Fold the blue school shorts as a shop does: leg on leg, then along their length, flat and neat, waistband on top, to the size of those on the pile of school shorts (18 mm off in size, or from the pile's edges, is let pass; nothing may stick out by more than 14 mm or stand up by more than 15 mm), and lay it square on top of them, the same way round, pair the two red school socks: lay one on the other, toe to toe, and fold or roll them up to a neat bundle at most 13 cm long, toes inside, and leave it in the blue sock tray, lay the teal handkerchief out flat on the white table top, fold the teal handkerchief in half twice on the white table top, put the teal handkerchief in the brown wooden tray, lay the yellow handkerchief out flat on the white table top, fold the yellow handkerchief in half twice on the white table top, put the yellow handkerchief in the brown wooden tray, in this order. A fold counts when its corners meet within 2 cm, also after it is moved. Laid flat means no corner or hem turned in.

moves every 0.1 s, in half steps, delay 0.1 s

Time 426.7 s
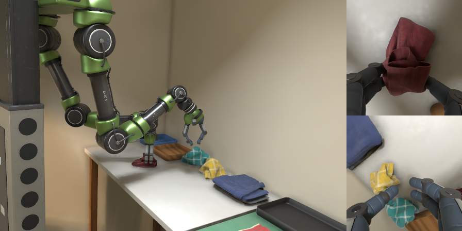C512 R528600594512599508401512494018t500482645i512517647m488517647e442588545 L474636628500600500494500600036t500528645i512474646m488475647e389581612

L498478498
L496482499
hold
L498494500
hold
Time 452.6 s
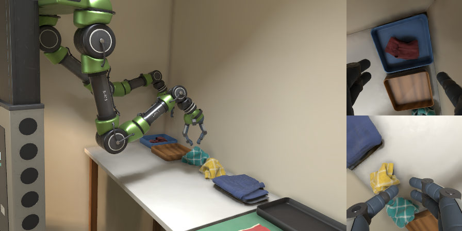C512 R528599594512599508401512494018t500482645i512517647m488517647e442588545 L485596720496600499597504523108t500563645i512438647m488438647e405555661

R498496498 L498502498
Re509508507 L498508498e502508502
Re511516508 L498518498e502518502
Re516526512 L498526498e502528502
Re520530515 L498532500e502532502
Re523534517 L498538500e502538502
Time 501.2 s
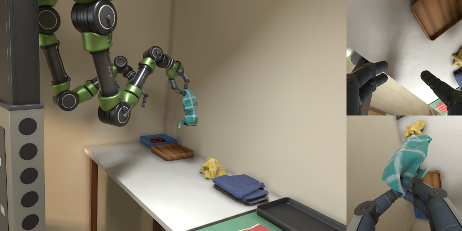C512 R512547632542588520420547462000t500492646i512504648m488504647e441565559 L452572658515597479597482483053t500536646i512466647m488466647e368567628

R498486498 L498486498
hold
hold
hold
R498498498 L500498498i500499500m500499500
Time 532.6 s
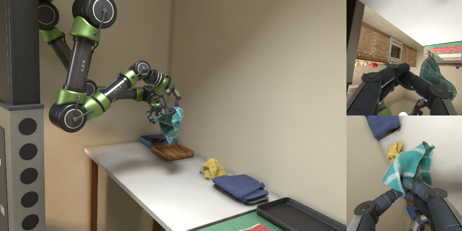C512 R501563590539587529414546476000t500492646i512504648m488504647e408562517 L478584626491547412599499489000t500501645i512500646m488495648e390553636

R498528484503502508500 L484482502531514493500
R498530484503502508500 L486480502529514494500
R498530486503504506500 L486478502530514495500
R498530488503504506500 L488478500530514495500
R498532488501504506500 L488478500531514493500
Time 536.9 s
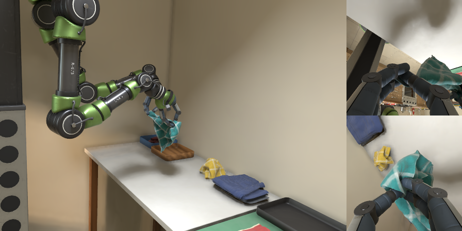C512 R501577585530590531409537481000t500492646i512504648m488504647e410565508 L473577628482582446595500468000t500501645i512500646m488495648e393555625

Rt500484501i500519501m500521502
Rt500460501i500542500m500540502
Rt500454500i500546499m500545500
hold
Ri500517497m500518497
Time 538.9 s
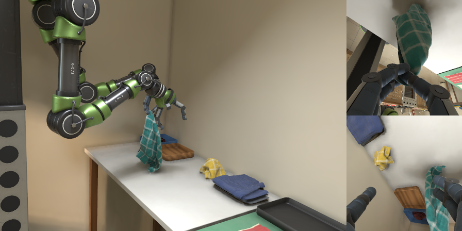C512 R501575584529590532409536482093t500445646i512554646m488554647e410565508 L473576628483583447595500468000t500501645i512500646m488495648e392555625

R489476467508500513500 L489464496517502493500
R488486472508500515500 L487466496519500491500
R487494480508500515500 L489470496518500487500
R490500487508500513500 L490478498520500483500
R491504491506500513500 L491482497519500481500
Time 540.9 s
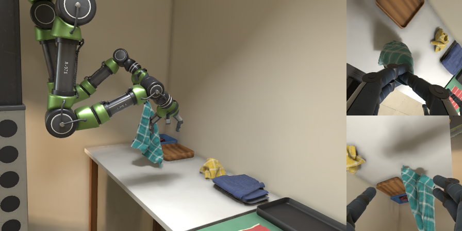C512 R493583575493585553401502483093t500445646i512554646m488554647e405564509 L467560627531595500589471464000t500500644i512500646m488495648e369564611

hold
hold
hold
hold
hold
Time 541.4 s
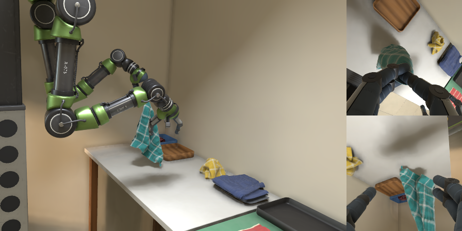C512 R493585574491584554401500483093t500445646i512554646m488554647e405564509 L467559627535594503587468463000t500500644i512500646m488495648e366564610

L496500501
hold
hold
hold
hold
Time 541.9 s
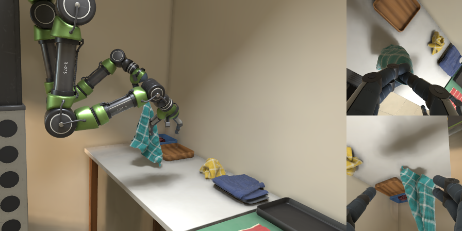C512 R493584574491584554401500483093t500445646i512554646m488554647e405564509 L467560627535594503587468463000t500500644i512500646m488495648e366564610

hold
hold
R496500501498506498500t500503500i500495500m500496500 L498494498502498500500
R492500503497512496500t500511500i500488500m500488500 L498488500502496498500
R487502506493520493500t500511500i500487500 L500482502502494498500
R481502509492526489500t500511500i500488500m500488500 L501476504502494498500
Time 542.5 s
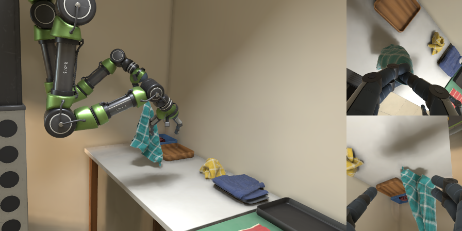C512 R493585575493584553401501486084t500449646i512549646m488550647e404564509 L467559627535594504588468464000t500500644i512500646m488495648e366564610

R478504513490532487500t500511500i500488500m500488500 L503474504502492498500
R476504516490534487500t500512500i500488500m500488500 L505474505501492496500
R477504520490534487500t500512500i500488500m500488500 L507474507501490496500
R477504520490532487500t500512500i500490500m500489500 L508474511501490496500
R475506522490532487500t500505499i500497500m500496499 L510474511504492497500
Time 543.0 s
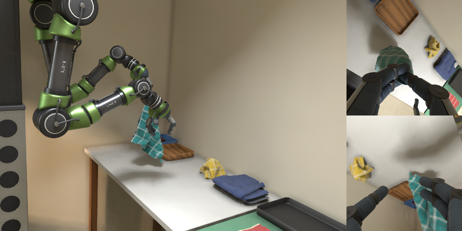C512 R489586577511588546401508508047t500467646i512531647m488531647e400563502 L468554628537593506589467469000t500500644i512500646m488495648e369564610

R475506522490532489500t500503500i500498500m500497500 L510476513504492497500
R473506522500532490500t500505499i500497500m500497500 L510476513501490496500
R475506522511528492500t500511497i500492498m500492498 L510478513501490496500
R473508522519526495500t500503499i500498499m500498499 L512480512501488496500
R471510523526524496500t500497501i500501501m500501501 L514480514503490495500
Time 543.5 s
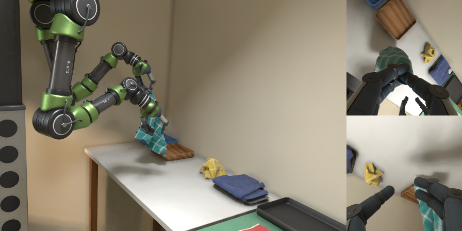C512 R485587582528588539406517530029t500478645i512523646m488523646e404563497 L471549631539592510590465474000t500500644i512500646m488495648e373563611

R469512525528524498500t500495502m500503501 L517480518503488495500
R468512527528524498500 L517482520501488496500
R468512531528524498500 L519482519501488496500
R467512533528522496500 L519482519501488496500
R467512533530522495500 L519484519501488496500
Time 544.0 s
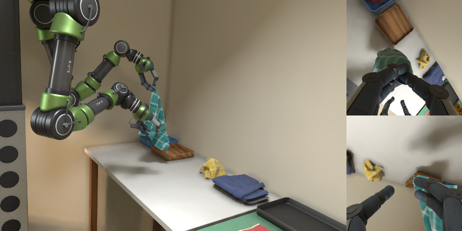C512 R479590588538578549414511550032t500475646i512524647m488524646e406562492 L475545635540590515591463482000t500499644i512500646m488495648e378562612

R467512535530522495500 L517486518501488496500
R467510535530522495500 L517486516503490493500
R469510537527522494500 L514488514503490495500
R469510537525522488500 L512490514501490496500
R471510539522522483500 L510492513501490496500
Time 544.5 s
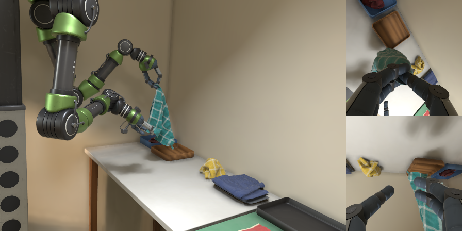C512 R472592596550565557424502565032t500475646i512524647m488524646e411562492 L479542639542589519591460489000t500499644i512500646m488495648e381561613

R472508541519522477500 L510492513501490496500
R474508540519520477500 L510492511501490496500
R472508543519520477500 L510490511499492496500
R474508542519520477500 L510492511499492496500
R474508544519520477500 L509494509499492496500
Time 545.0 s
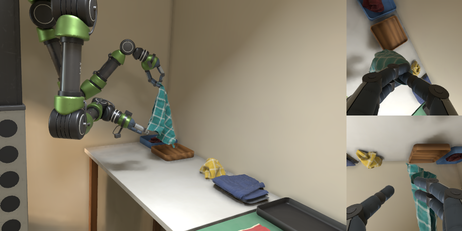C512 R467594604568547556435502576032t500475646i512524647m488524646e416564500 L482541642542588523590457495000t500499644i512501646m488495648e383560614

R475508546518520475500 L507494509501490496500
R475508548519520477500 L507494507501490496500
R477506548519520477500 L507494505501492496500
R480504541515516481500 L505498505502492498500
R485502533512514484500 L505498503
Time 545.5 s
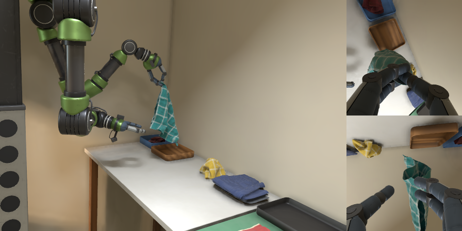C512 R463595615583526550448501586032t500475646i512524647m488524646e416565518 L484540644543586526589455501000t500499644i512501645m488495648e385560614

R491500518
R495500507
hold
hold
hold
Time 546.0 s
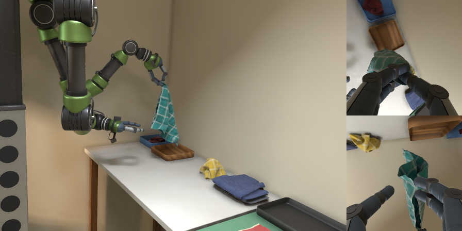C512 R461595619587517546454500589032t500475646i512524647m488524646e414564526 L485540645543586527589455503000t500499644i512501645m488495648e385560614

Li500517490
hold
hold
hold
hold
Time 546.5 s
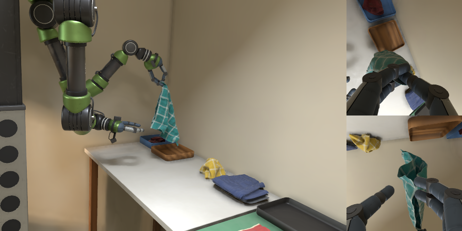C512 R461595619587517546454500589032t500475646i512524647m488524646e414564526 L485540645543586527589455503000t500499644i512501645m488495648e385560613

hold
hold
hold
hold
R500500500497500496500t500503500i500496500m500497500
R502500502493498491500t500504499i500496499
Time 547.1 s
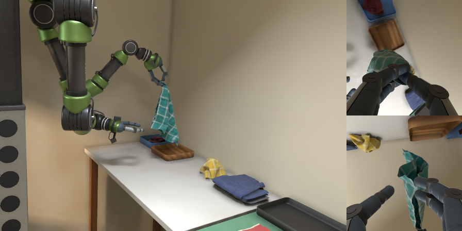C512 R461595619587517546454500589032t500475646i512524647m488524646e414564526 L485540645543586527589455503000t500499644i512501645m488495648e385560613

R505500503486498486500t500503500i500497500
R505500503481498483500t500505499i500496499m500497500
R505502505479498479500t500509497i500492498m500494498
R507502505477498479500t500499500i500501500m500499500
R507504505476498477500i500503501m500501501
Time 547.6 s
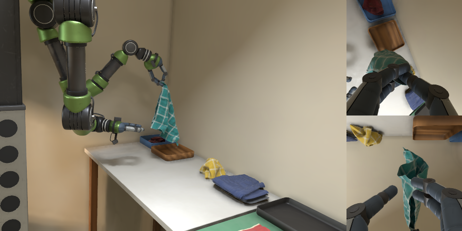C512 R462596620588514545453514587019t500482644i512518646m488519646e414564529 L485540645543586527589455503000t500499644i512501645m488495648e385560614

R507504503477498479500i500504501
R507502505479498479500
R507502505479498479500m500501500
R507502505476496477500
R507504503476496477500
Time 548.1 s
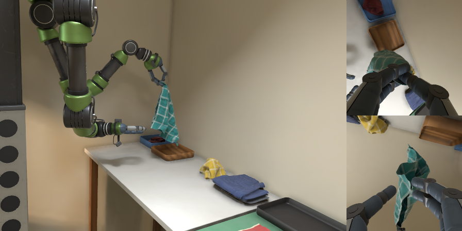C512 R464596621589507545456536582025t500479645i512520647m488520647e414563533 L485540645543586527589455503000t500499644i512501645m488495648e385560613

R507502505476498477500
R509502505477498479500
R507502505477498479500
R507504503477498479500
R507502503479498479500
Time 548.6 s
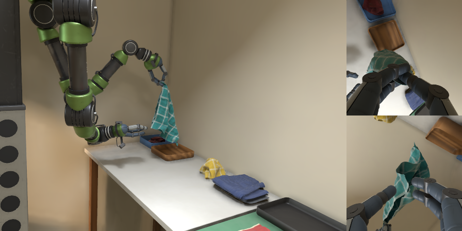C512 R466597622589501546462557573025t500478645i512520647m488521647e414562536 L485540645543586527589455503000t500499644i512501645m488495648e385560613

R509502503479498479500
R507502503481496483500
R505502503486498486500
R502500502491498491500
hold
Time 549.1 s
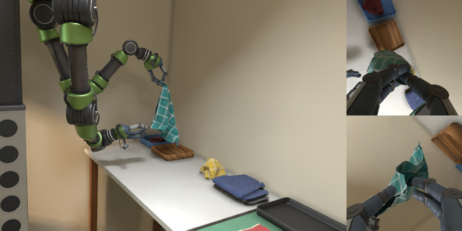C512 R467598624588496548469572563025t500478645i512520647m488521647e415562539 L485540645543586527589455503000t500499644i512501645m488495648e385560613

hold
hold
R502498500
R505496505
R512492510
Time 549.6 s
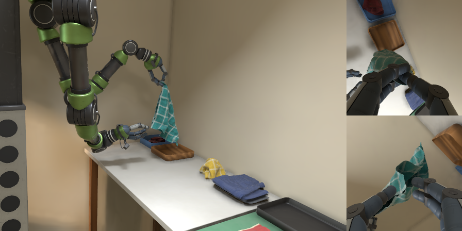C512 R468598624588495548471574561025t500478645i512520647m488521647e415562539 L485540645543586527589455503000t500499644i512501645m488495648e385560613

R516490514
R519492515
R520494515
R522496513
R524494511
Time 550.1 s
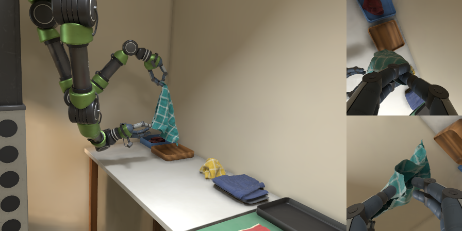C512 R472597627588495548471574561025t500478645i512520647m488521647e416561542 L485540645543586527589455503000t500499644i512501645m488495648e385560613

R519496507
R515496506
R509498503
hold
hold
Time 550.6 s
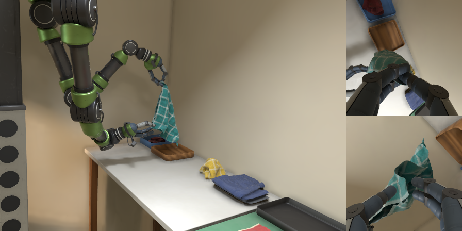C512 R476596629588495548471574561025t500478645i512520647m488521647e418560544 L485540645543586527589455503000t500499644i512501645m488495648e385560613

hold
Rt500503500i500496500m500495500
Rt500504500i500495500
Rt500504500i500495500m500495500
Rt500504500i500495500m500495500
Rt500504500i500495500m500495500
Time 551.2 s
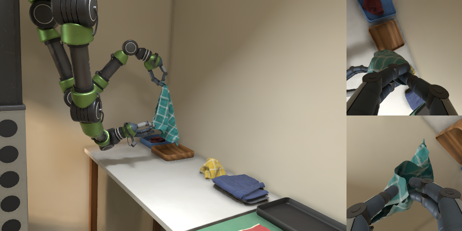C512 R476596629588495548471574561016t500482645i512516647m488516647e418560544 L485540645543586527589455503000t500499644i512501645m488495648e385560614

Rt500504500i500495500m500495500
Rt500504500i500495500m500494500
Rt500504500i500495500m500494500
Rt500504501i500495500m500494500
Rt500504501i500495500
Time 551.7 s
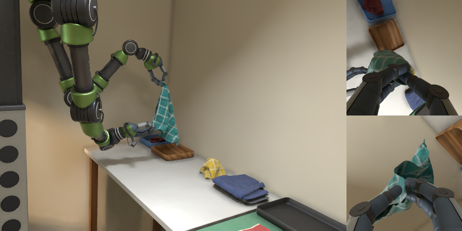C512 R476596629588495548471574561003t500489645i512508647m488508647e418560544 L485540645543586527589455503000t500499644i512501645m488495648e385560613

Rt500505500
Rt500506500i500494500m500494500
Rt500506500
Rt500503499i500498499m500498499
Rt500512494i500491496m500490495
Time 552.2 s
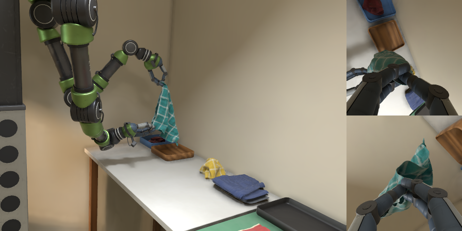C512 R476596629588495548471574561000t500493647i512503648m488504648e418560544 L485540645543586527589455503000t500499644i512501645m488495648e385560613

Rt500520489i500484492m500482491
Rt500525485i500480489m500478488
Ri500482490m500479489
hold
hold
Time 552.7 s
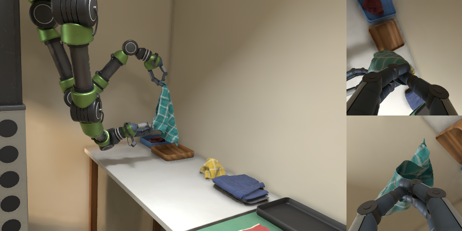C512 R476596629588495548471574561000t500497645i512500646m488502647e418560544 L485540645543586527589455503000t500499644i512501645m488495648e385560613

hold
hold
hold
hold
hold
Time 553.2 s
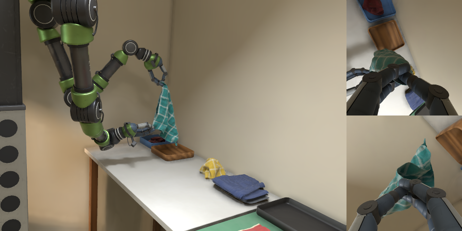C512 R476596629588495548471573561000t500497645i512500646m488502647e418560544 L485540645543586527589455503000t500499644i512501645m488495648e385560613

hold
hold
hold
hold
hold
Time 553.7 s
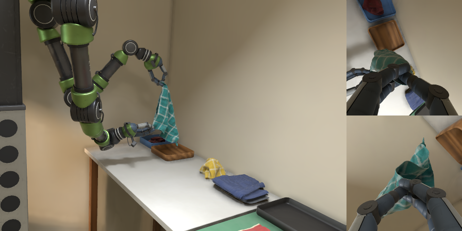C512 R476596629588495548471574561000t500497645i512500646m488502647e418560544 L485540645543586527589455503000t500499644i512501645m488495648e385560613

R499498494
R500496490
R502494484
R503492479
R505492477
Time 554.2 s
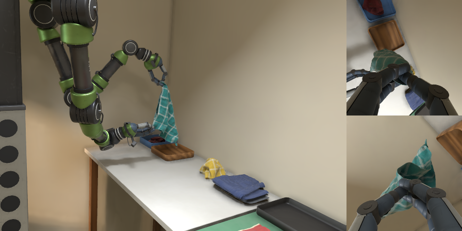C512 R476596628588495548471574561000t500497645i512500646m488502647e418561542 L485540645543586527589455503000t500499644i512501645m488495648e385560614

R504492475
R504492475
R505492477
R505492481
R504494485
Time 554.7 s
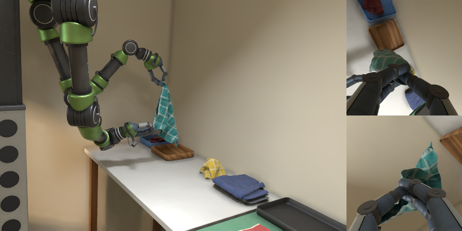C512 R477594623588495548471573561000t500497645i512500646m488502647e417563535 L485540645543586527589455503000t500499644i512501645m488495648e385560614

R500496490
hold
hold
hold
R501496494496498503500 L496502499498500500500
R504492489491496507500 L493504497
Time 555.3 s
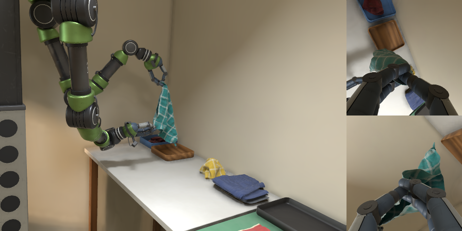C512 R478594621588495548471574561000t500497645i512500646m488502647e417563533 L485540645543586527589455503000t500499644i512501645m488495648e385560613

R511488480486492512500 L488508498496502501500
R514484474480490517500 L484512498494506503500
R517482467477488520500 L482514501492506503500
R517478465475486520500 L480516503492506503500
R519480465475486520500 L480514503492506503500
